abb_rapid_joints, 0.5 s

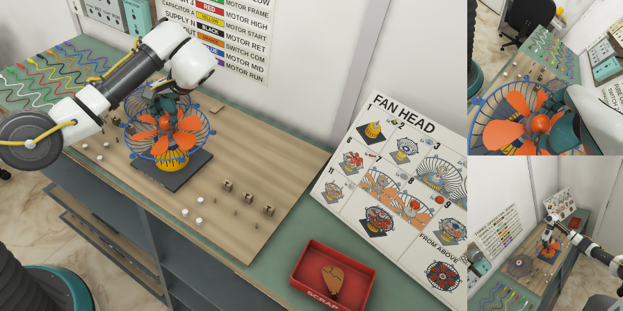R joints 43 41 61 69 -107 -80, 490 -460 163, 0 0 -100, 29 96 0, 29, tips 16 24 125, 24 68 126, 6 68 126, -10 41 66, -21 39 59. Torso joints 450. Base. Camera -34 -890 731, 62 29 -72, 44 -90 1
MoveAbsJ [43.3,40.8,61.1,69.4,-106.9,-80.0], vmax, fine, tool0;
g_MoveTo 29.1;
Set_thumb [16.2,24.0,125.0];
Set_index [23.7,67.9,125.9];
Set_middle [5.9,68.1,125.7];
Set_ring [-9.7,40.6,66.1];
Set_little [-21.1,39.4,59.4];
Set_torso [449.7];
Set_base [0.0,0.0,0.0];

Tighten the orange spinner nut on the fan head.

MoveAbsJ [44.3,40.4,60.0,68.4,-107.6,-81.3], vmax, fine, tool0;
g_MoveTo 11.2;
Set_thumb [15.5,44.0,119.6];
Set_index [22.8,57.9,123.4];
Set_middle [5.9,57.8,122.3];
Set_ring [-9.6,40.6,61.0];
Set_little [-20.4,39.4,54.9];
